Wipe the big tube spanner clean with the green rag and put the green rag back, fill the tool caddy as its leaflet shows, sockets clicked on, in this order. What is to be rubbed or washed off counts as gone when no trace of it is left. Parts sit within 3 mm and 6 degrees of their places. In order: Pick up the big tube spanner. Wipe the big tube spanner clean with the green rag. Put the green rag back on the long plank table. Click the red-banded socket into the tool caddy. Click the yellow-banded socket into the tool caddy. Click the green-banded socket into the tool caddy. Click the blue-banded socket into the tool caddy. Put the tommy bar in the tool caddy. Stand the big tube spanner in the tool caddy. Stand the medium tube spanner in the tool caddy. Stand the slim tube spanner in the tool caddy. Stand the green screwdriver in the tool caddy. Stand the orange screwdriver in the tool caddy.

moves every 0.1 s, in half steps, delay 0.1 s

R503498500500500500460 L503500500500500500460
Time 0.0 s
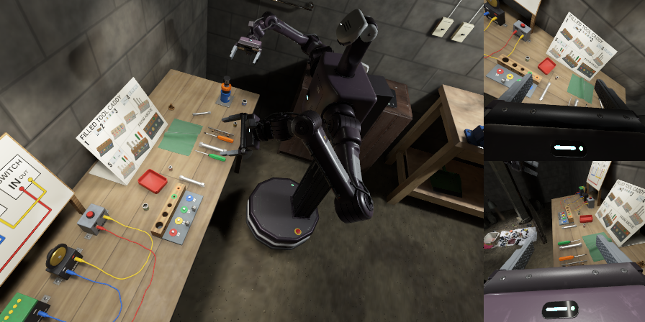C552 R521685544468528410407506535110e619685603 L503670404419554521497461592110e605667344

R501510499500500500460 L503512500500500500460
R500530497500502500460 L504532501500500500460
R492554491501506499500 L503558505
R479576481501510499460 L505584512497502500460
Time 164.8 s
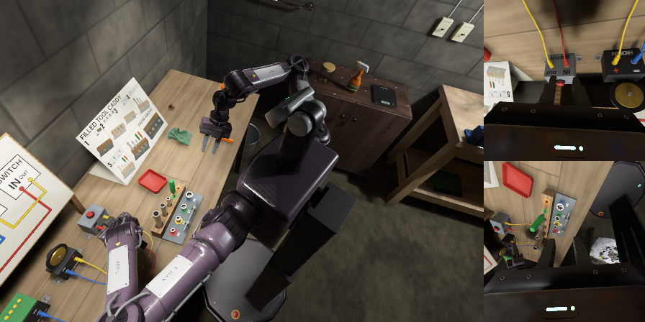C552 R492703414479592466596526508031e570644477 L408742346444576532449499414027e465650259

R542508553528478514500e549508506
R540510554526478513500e554510505
R539514556525478514500
R536516556526478515500
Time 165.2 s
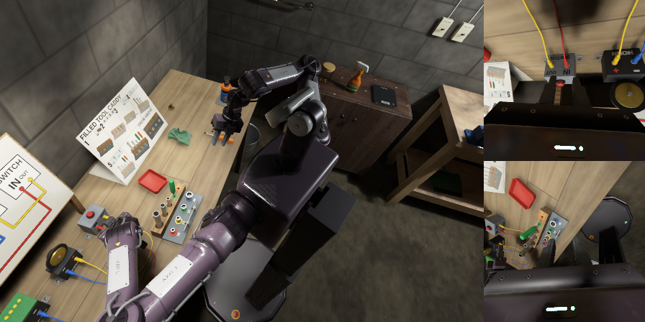C552 R501704426473595482590532530031e582645478 L408742346444576532449499414027e465650259

R535518557528478514500
R532522558528480514500
R529524558526480515500
R529526558526478515500
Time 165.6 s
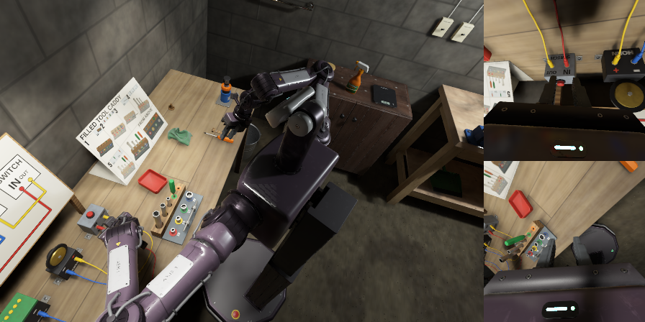C552 R508709438464593496579533551031e597650477 L408742346444576532449499414027e465650259

R528530559526478513500
R523532558525478514500
R519536560526478515500
R521540561526478515500
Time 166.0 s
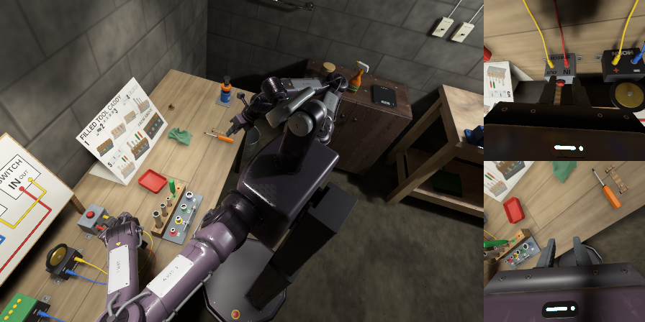C552 R513715452454588506565529570031e614658472 L408742346444576532449499414027e465650259

R518542561526478515500
R514546563528480517500
R511552566528480517500
R506558569526478515500
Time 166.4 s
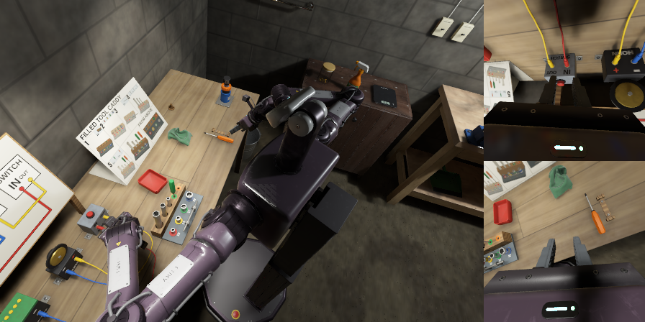C552 R517725465442580515550520584031e631664461 L408741346444576532449499414027e465650259

R499566568526478515500
R491574567525480514500
R484578563521484513500
R475580555515488510500
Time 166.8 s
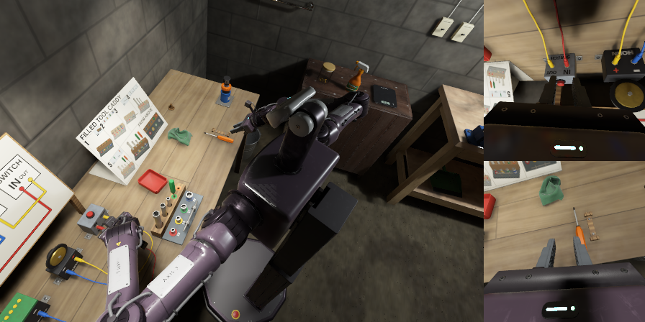C552 R516740481432570520534507594031e634663458 L408741346444576532449499414027e464650259

R469576544512490508500
R469558529
R475538513503498503500
R486518504
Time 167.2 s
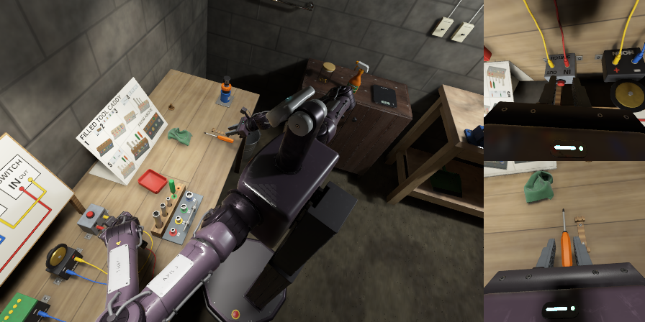C552 R511756491427565521528501596031e623666467 L408742347444576532450499414027e465650259

R496504499
hold
hold
hold
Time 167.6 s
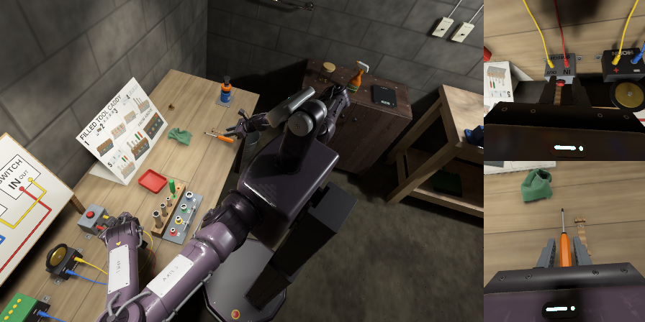C552 R509759492426564521528500596031e620667469 L408741346444576532449499414027e465650259

hold
R499498499
R497498497
hold
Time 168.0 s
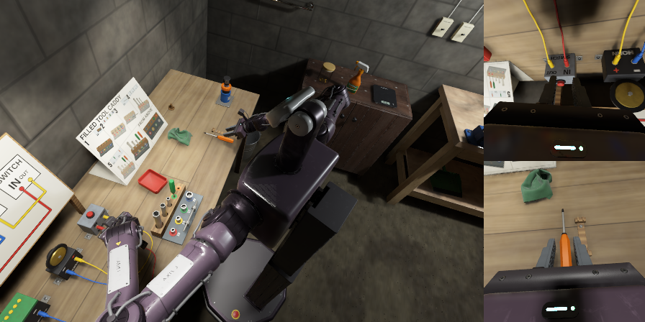C552 R509759492426564521527500596031e619667469 L408742346444576532449499414027e465650259

hold
hold
R505516497
R510534495
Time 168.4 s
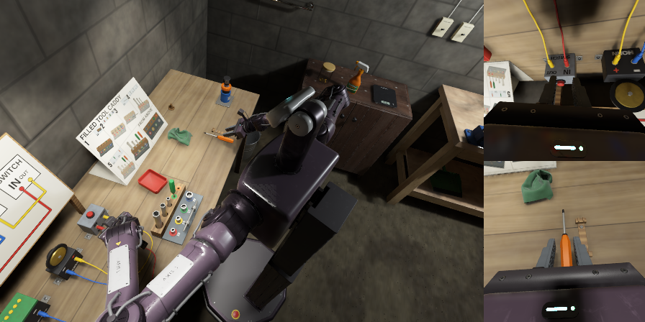C552 R508759492426564521528500596031e619667469 L408742346444576532449499414027e465650259

R508542497
R506542500
R504536498
R501528499
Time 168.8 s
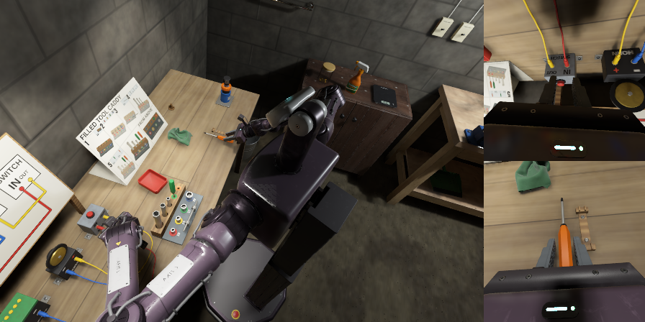C552 R509768491426564521527500596031e615670471 L408742346444576532449499414027e465650259

R501514499
hold
hold
R503498500500500500469
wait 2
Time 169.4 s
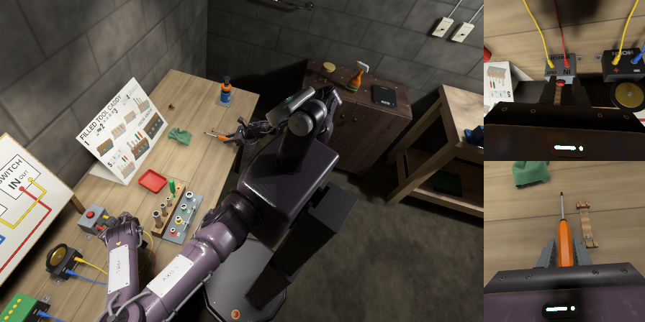C552 R510771491426564521527500596031e613671472 L408742346444576532449499414027e465650259

R501500499
hold
hold
hold
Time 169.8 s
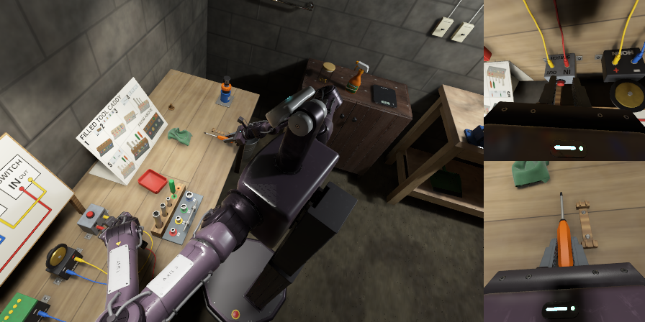C552 R510771491426564521527500596023e613671472 L408742346444576532449499414027e465650259

hold
hold
hold
R503500497
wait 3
R503480500
R503460500
R500450500
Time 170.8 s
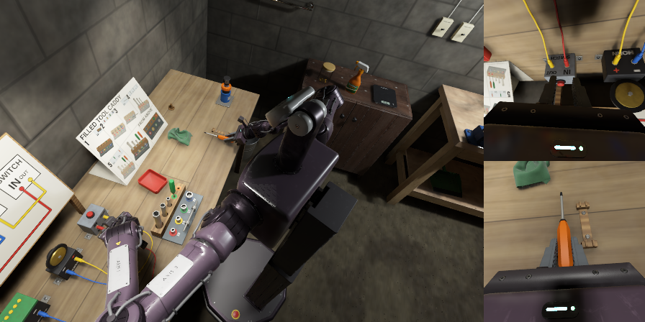C552 R510769491426564521528500596023e614671472 L408742346444576532449499414027e465650259

R501454499
R501474499
R499490499
R500498500
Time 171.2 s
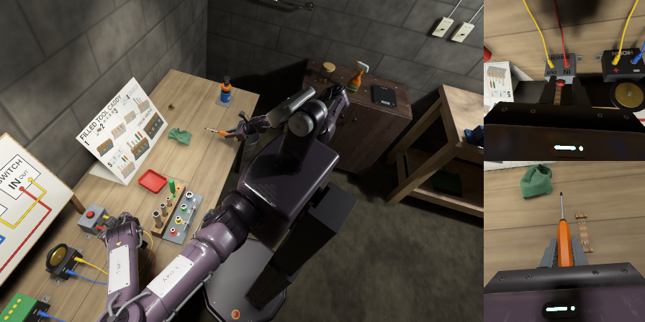C552 R510762491426564521527500596023e619668469 L408741346444576532449499414027e465650259

hold
hold
hold
R496492489496504499500
R490484478488510495500
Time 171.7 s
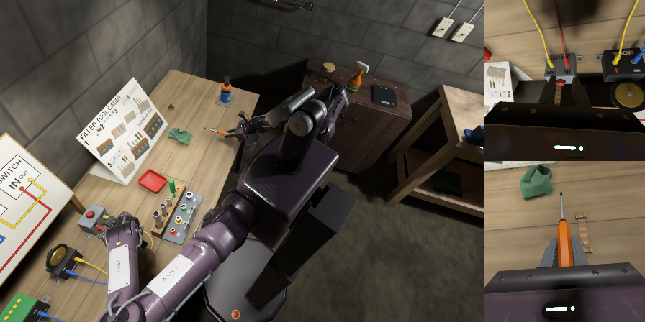C552 R510761491426564521527500596023e619668469 L408741346444576532450499414027e465650259

R482478466481516491500
R477474456477520490500
R474474451474522490500
R474474451474524490500e464494519
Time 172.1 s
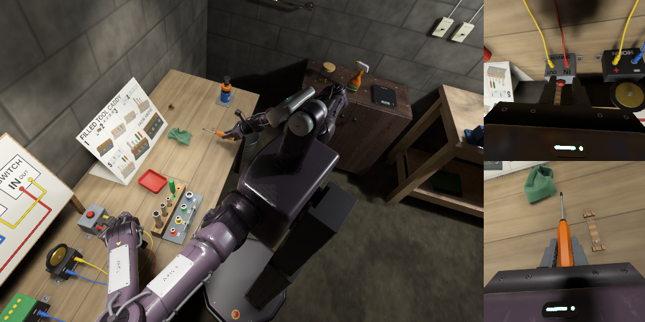C552 R506757484432571520538511592023e618667470 L408741346444576532450499414027e465650259

R474476451472524489500e458490524
R474476451472522489500
R476476449472522489500
R476476449474524490500
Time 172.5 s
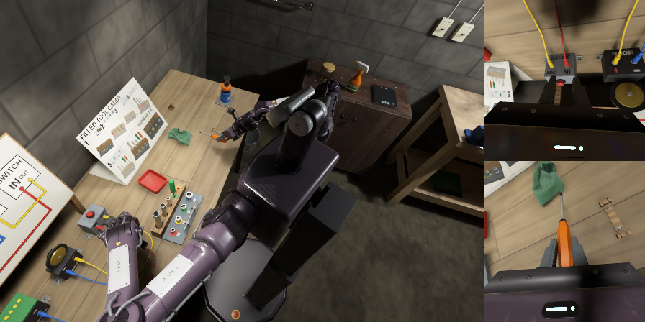C552 R500752473442580515555525580023e610666474 L408742346444576532449499414027e465650259

R474476451474524490500
R476478449472522489500
R476476449472522489500
R474476448472524489500
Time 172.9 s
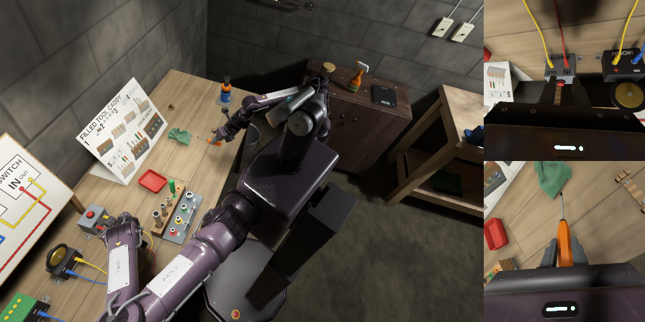C552 R494747462450586508570535562023e598665478 L408742346444576532450499414027e465650259

R474476448472524489500e434484511
R474476448472524489500
R476476449474522490500
R476478449474522490500
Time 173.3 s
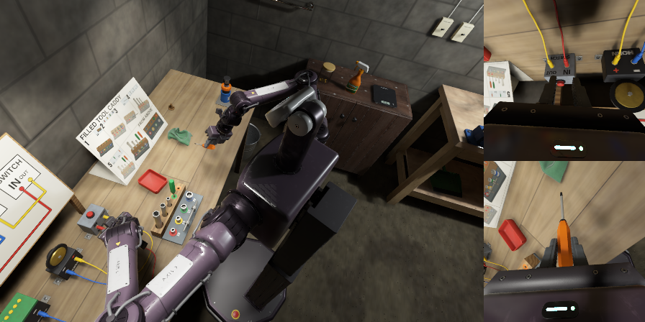C552 R488742451459591497583539541023e584662480 L408742346444576532450499414027e465650259

R474476448471524490500
R474476448471524490500
R476478449474522490500
R474478448474522490500
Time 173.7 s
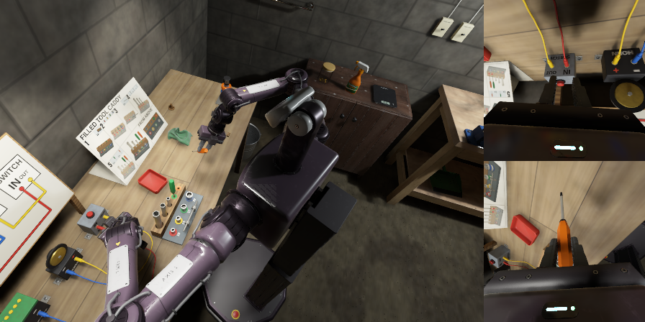C552 R482737440464592485591538517023e574661480 L408742346444576532450499414027e465650259

R474476448472522489500
R473476449472522489500e458500493
R473478449473522492500e466504494
R474478448473524492500e468510493
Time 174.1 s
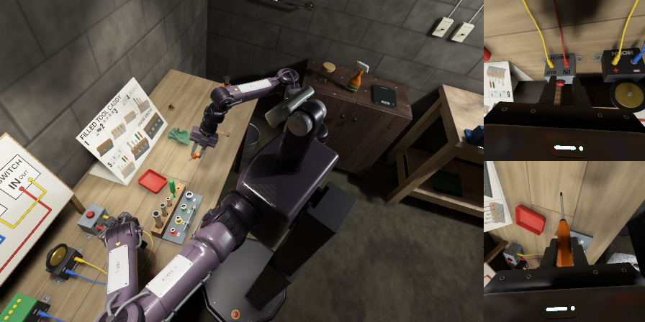C552 R476733428469591472595531494023e565662478 L408742346444576532450499414027e465650259

R476478449472524489500e468510491
R474476451474522490500
R473480449474522490500
R473482449473522492500
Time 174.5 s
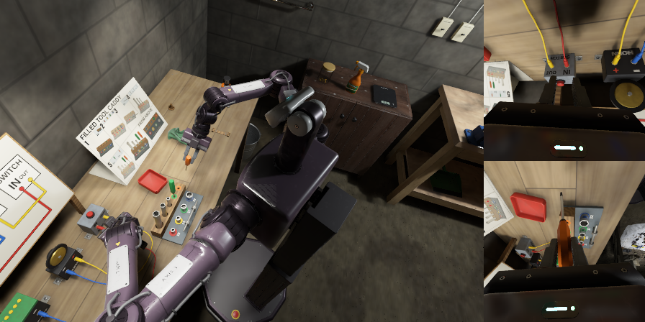C552 R469728417470586459594520471023e558664477 L408742346444576532450499414027e465650259

R473484449473522492500
R476486452474522490500
R481494464480516493500
R490504478487510497500
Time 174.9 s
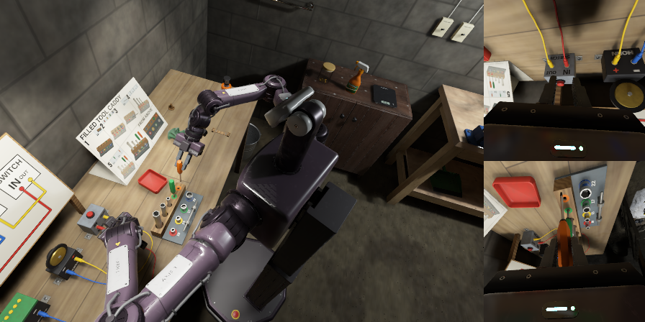C552 R463725405468579448588504453023e552669474 L408742346444576532450499414027e465650259

R498504490
hold
R503498500500500500500
hold
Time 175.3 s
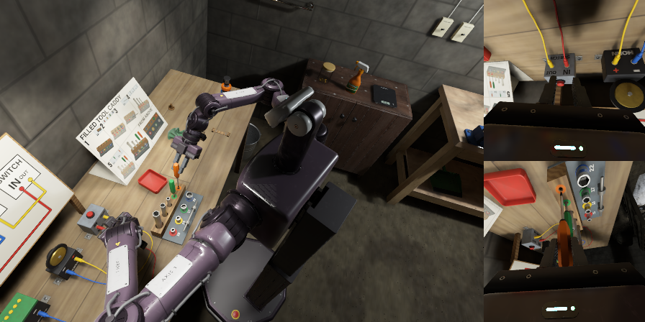C552 R461725402467577445586500449023e551671474 L408742346444576532450499414027e465650259

hold
R503506503
R503512503500502500500
R503514503
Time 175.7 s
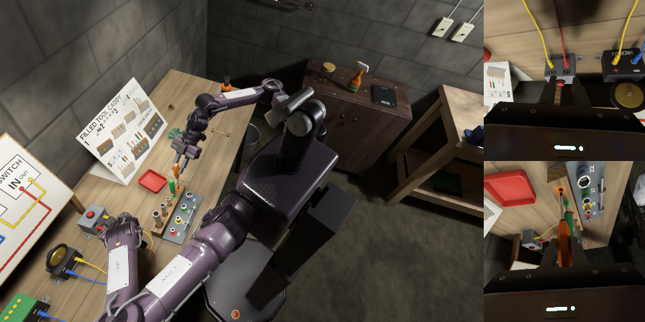C552 R461727403467577445586500449023e551672474 L408742346444576532449499414027e465650259

R504516501
R503522500
R503528500
R503538500
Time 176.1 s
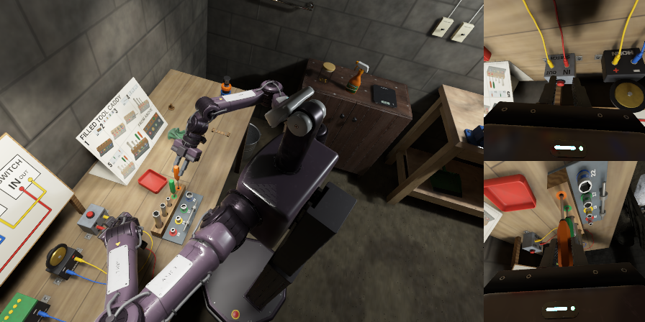C552 R461731403467577445586499448023e551674473 L408742346444576532449499414027e465650259

R504542501
R504532501e497508497
R504520501
R503508500
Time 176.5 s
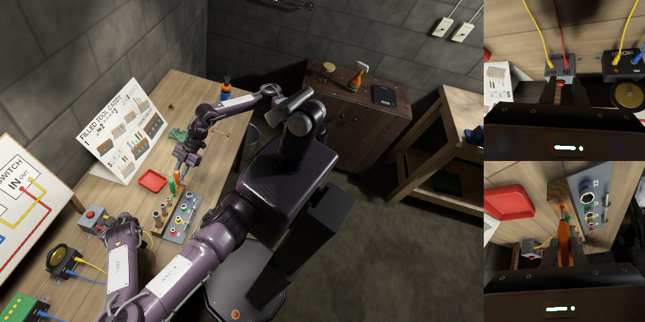C552 R461739403467576445586500448023e552677473 L408742346444576532450499414027e465650259

hold
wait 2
R504500501500500500510
R504500501500500500508
hold
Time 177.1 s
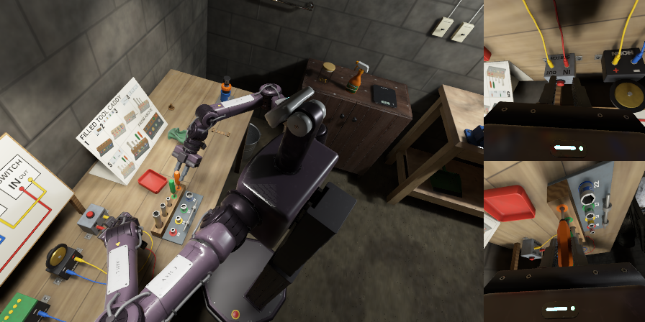C552 R461740403467576445585500448023e552677473 L408742346444576532449499414027e465650259

hold
hold
hold
hold
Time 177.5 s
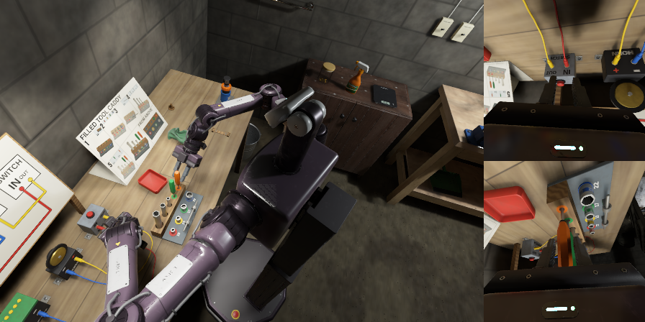C552 R461740403467577445585500448031e552677473 L408742346444576532449499414027e465650259

hold
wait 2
R501498501
hold
R504498501
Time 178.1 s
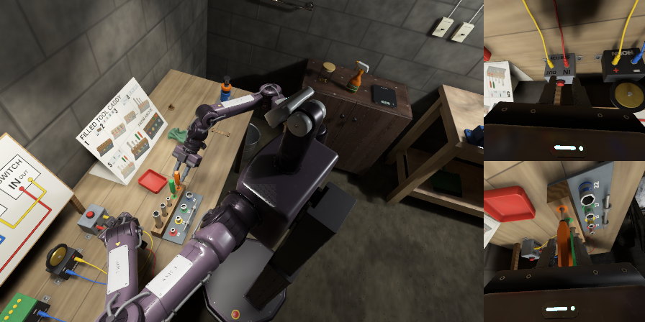C552 R461740403467577445585500448031e552677473 L408742346444576532449499414027e465650259

hold
hold
R508482509
R514462518
R519448524
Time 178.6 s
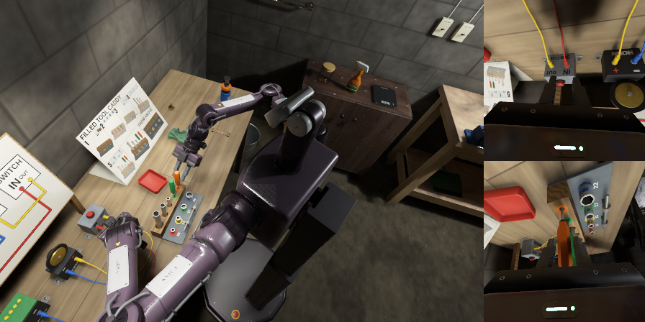C552 R461739404467577445585500448031e552677473 L408742346444576532450499414027e465650259

R523440531
R535440545
R549446556
R561462564
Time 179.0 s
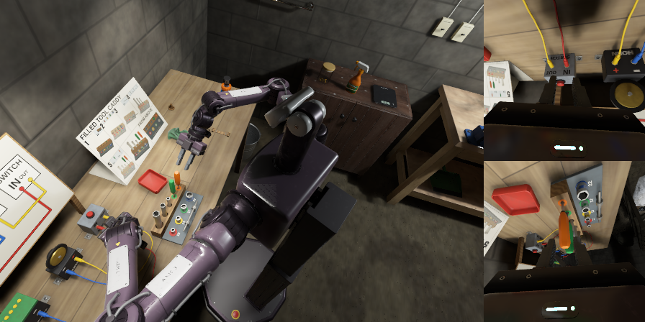C552 R466726411467577445585500448031e560671477 L408742346444576532449499414027e465650259

R566480567e572480515
R554494553
R537500533
R518502516
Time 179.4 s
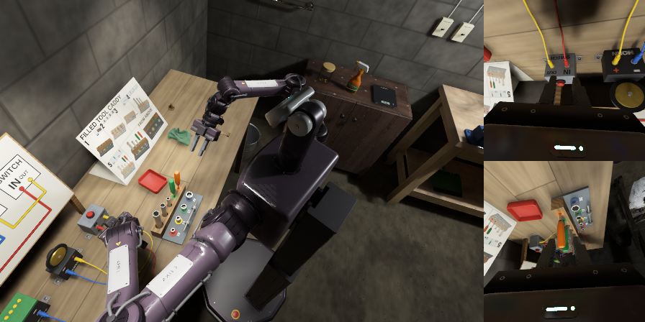C552 R479721425466576445585500448031e575667480 L408741346444576532449499414027e465650259

hold
hold
hold
hold
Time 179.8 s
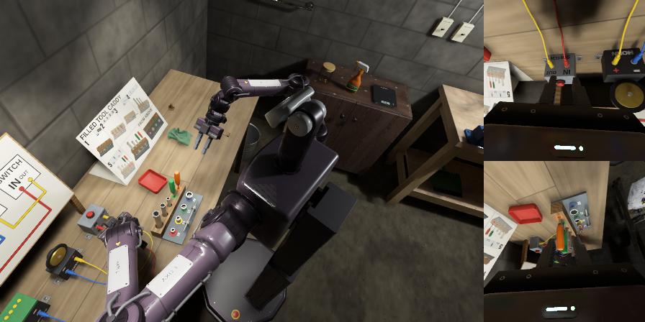C552 R481721427467577445585500448031e578667480 L408742346444576532450499414027e465650259

hold
hold
R503498500
hold
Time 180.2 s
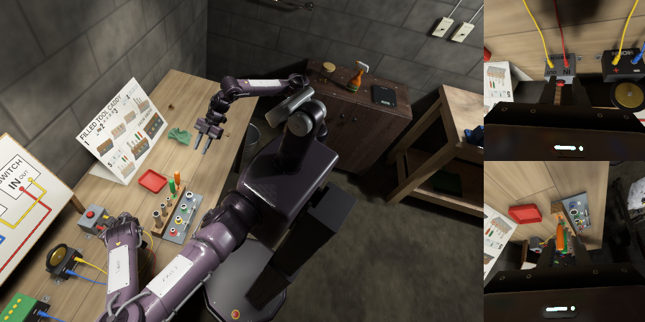C552 R481721427467577445585500448031e578667480 L408742346444576532449499414027e465650259

hold
hold
hold
hold
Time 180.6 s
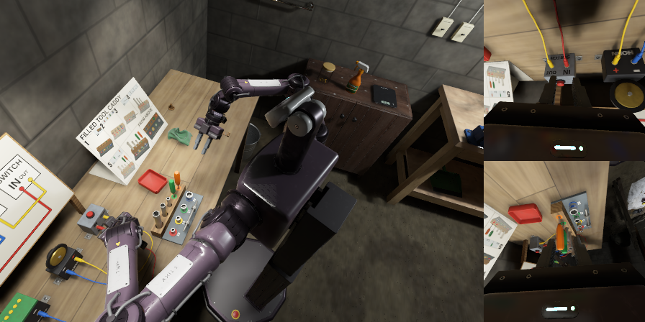C552 R481721427467577445585500448031e578667480 L408742346444576532450499414027e465650259

done
